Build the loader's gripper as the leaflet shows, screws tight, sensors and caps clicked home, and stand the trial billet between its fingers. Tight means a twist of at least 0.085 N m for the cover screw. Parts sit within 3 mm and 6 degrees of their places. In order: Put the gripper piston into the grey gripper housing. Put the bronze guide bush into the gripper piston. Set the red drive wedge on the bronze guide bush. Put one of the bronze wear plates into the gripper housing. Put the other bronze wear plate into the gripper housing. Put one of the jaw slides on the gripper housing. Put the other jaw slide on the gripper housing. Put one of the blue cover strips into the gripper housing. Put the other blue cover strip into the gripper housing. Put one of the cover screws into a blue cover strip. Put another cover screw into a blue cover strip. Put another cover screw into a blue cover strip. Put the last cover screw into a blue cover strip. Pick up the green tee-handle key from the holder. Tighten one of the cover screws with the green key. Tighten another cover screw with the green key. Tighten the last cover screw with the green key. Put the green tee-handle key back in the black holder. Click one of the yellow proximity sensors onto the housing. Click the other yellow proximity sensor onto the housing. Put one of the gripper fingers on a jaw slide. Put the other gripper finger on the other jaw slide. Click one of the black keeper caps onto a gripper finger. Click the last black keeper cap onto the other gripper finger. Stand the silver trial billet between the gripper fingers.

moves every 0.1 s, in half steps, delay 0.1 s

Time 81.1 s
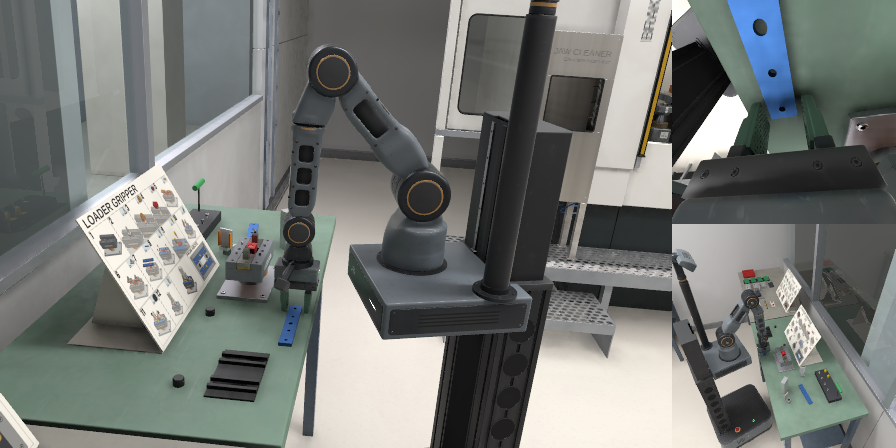C520 R486663552500600500400500508040e498528552

hold
hold
hold
hold
hold
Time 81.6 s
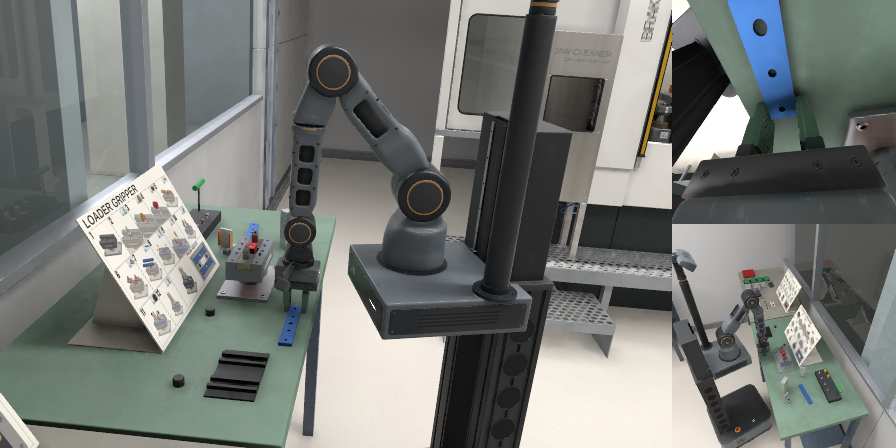C520 R486663552500600500400500508028e498528552

hold
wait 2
R498482500
R498464500
R492440501
R484422503
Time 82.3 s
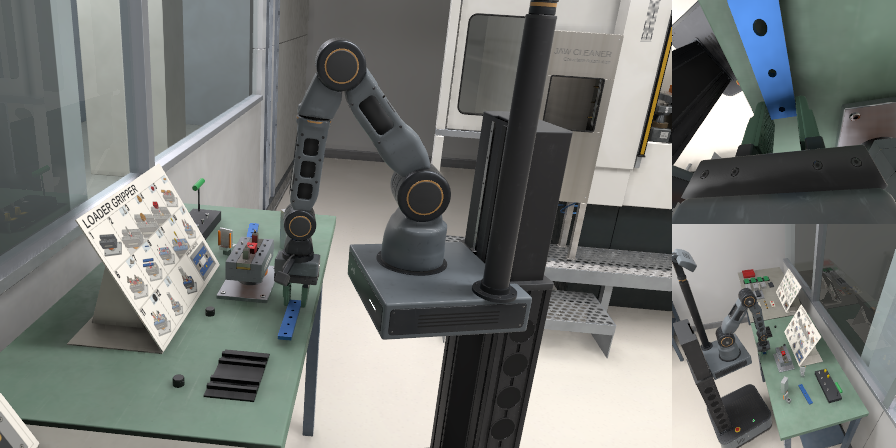C520 R485655552499600500400499508028e506523553

R480416522500500498500
R480424546
R472444575
R466466597
R459478606
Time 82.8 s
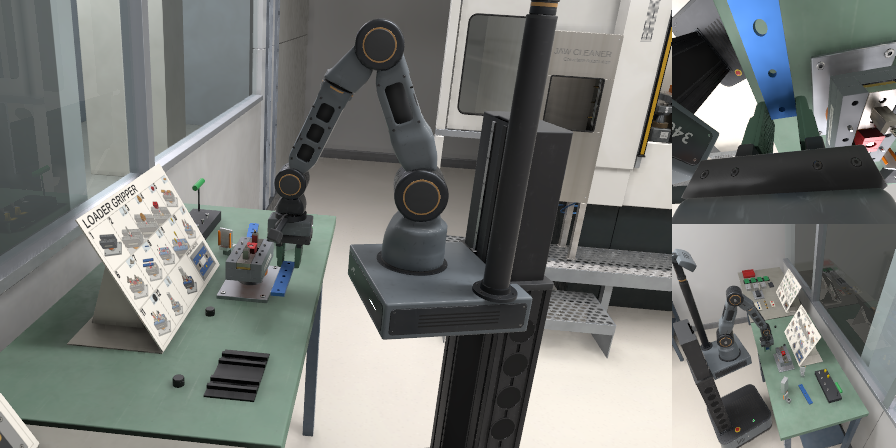C520 R478638567500600500400500508028e521515560

R455480606
R453480604
R453480601
R458488592
R465498577
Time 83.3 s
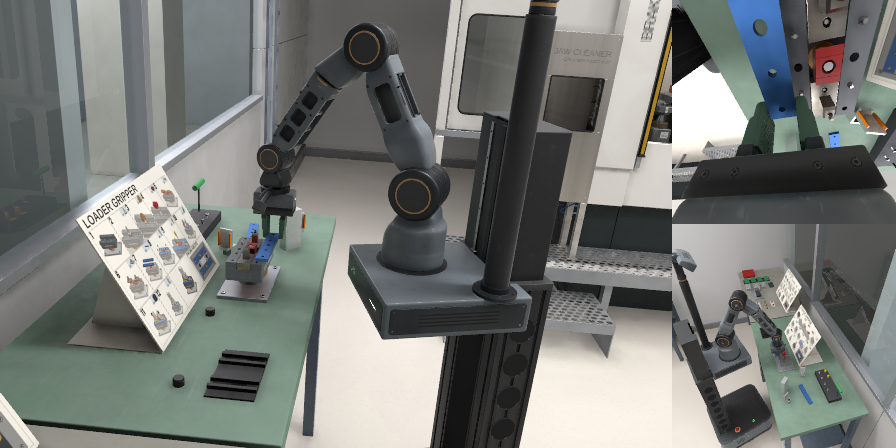C520 R467633594501600500400501508028e517518571

R478512546
R490520519
R498516504
R500508500
R500504500
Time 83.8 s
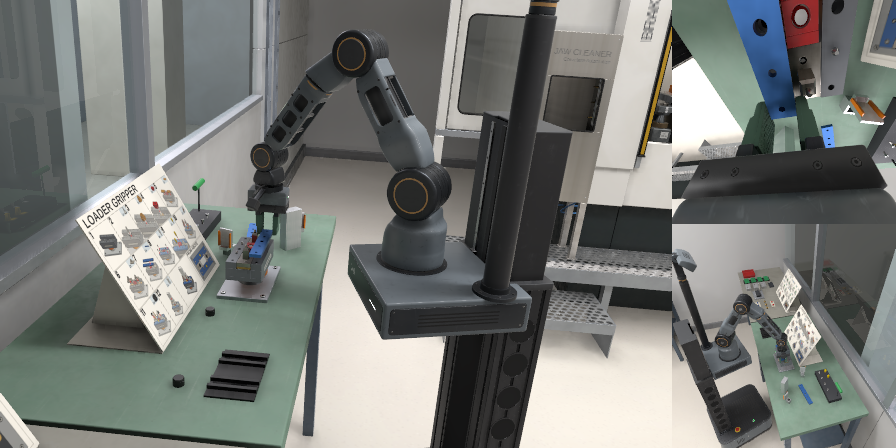C520 R464636601500600500400500508028e513521575

hold
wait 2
R500500500
R502504500
R502506500
R502508500
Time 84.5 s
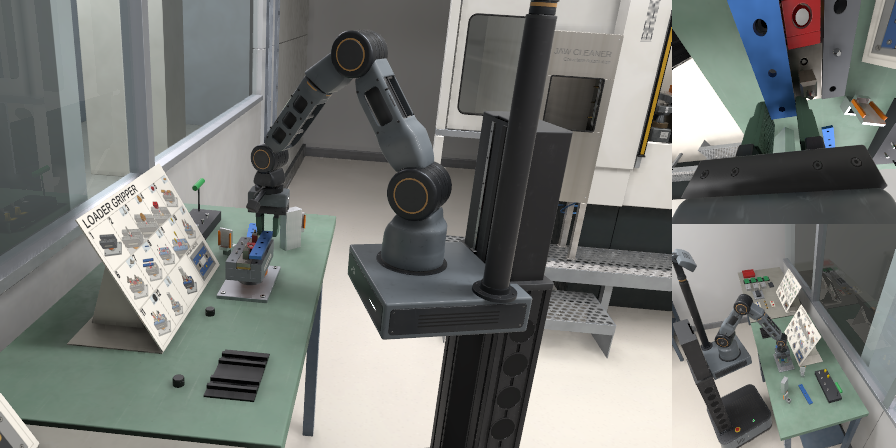C520 R464637601500600500400500508028e512522575

R500508500
R500510500
R500510500
R500510500
R500506500500500500510
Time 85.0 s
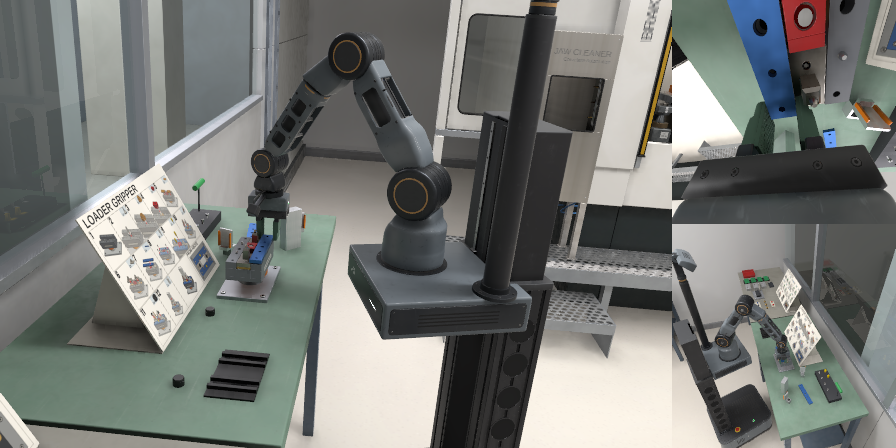C520 R464640601500600500400500508028e510523576

R500502500500500500507
hold
hold
hold
hold
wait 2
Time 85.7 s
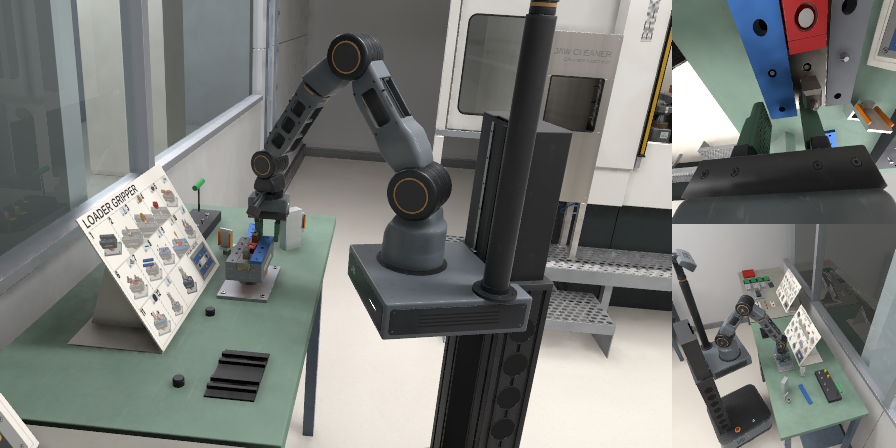C520 R464640601500600500400500508035e510523576

R500482500
R498462502
R497448508500498500500
R492448521500498500505
R478480552500496500500
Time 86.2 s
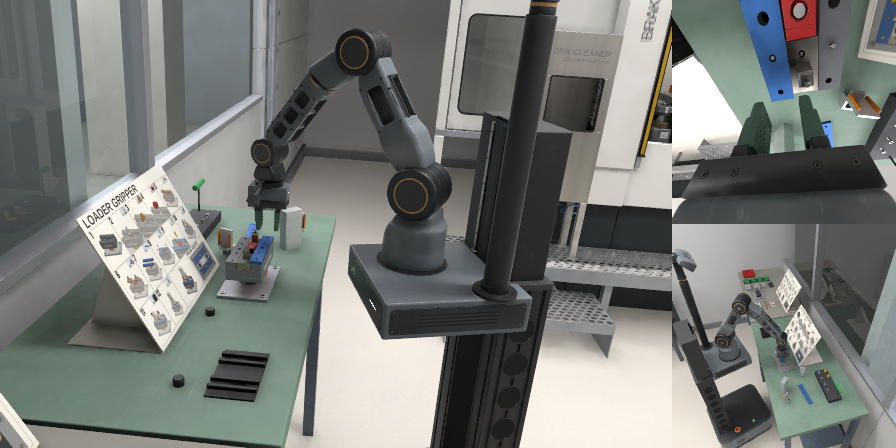C520 R463630603500600500400500507035e516520574

R463518586500492500500
R457544600500490500500
R457552602500492500500
R459556600500492500500
R458558598500490502500
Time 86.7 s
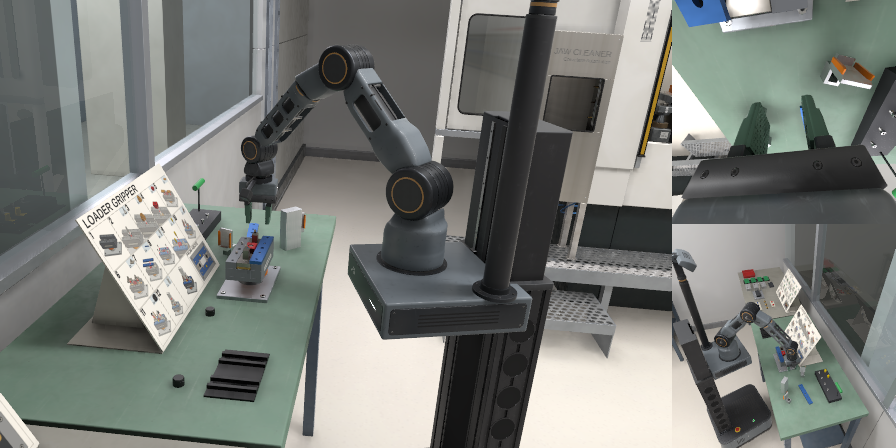C520 R453640628501600500400501500040e503534590

R465562585502492502500
R474562567502494502500
R483552538
R493536515502498500500
R498520504502498500500
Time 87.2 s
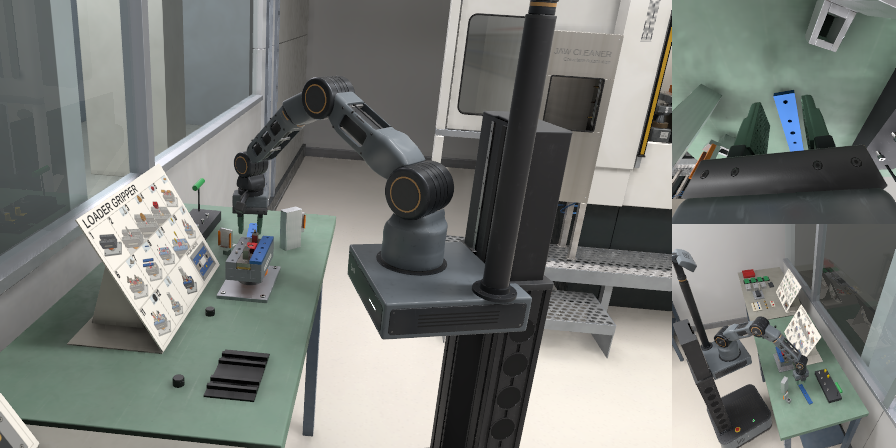C520 R447654643500600500400500495040e497550600

R498510500
hold
hold
hold
R502510498
R504520498
